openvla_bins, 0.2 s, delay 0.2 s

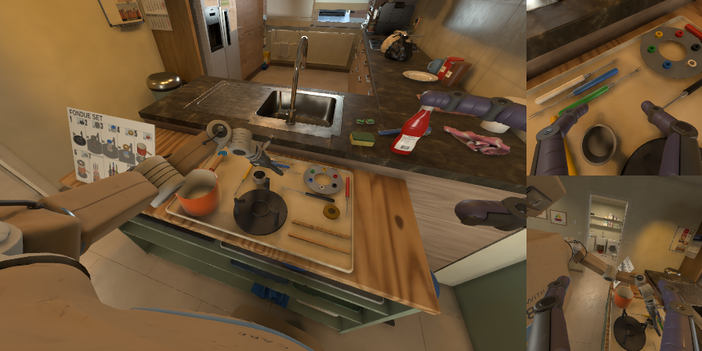R 173 -31 167, -94 -18 28, 31 -77 56, 126, tips 0 -74 146, 0 74 147. L 38 -34 756, 45 28 85, 66 53 -53, 78, tips 0 48 147, 0 -46 147. Base. Head 22 45. Camera 585, 0 -70 -71

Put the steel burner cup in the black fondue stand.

128 128 128 128 128 128 255 128 128 128 128 128 128 113 124 119 128 141 140 158 128 128 128 128 128 128 128 128 128 128 128
